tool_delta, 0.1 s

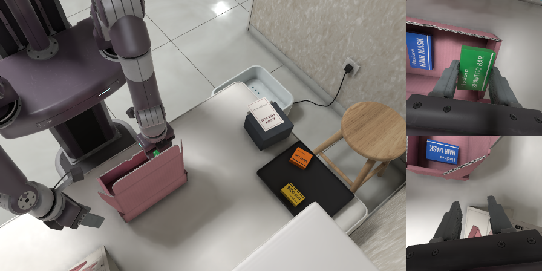R -261 876 246, 41 91 7, 78 -31 -55, 44. L -111 953 465, 1 100 1, 80 -2 60, 51. Base. Camera 1754, 2 88 48, 100 -2 0

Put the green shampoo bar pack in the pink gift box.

R500500500 L483470536502500500497 B500500500
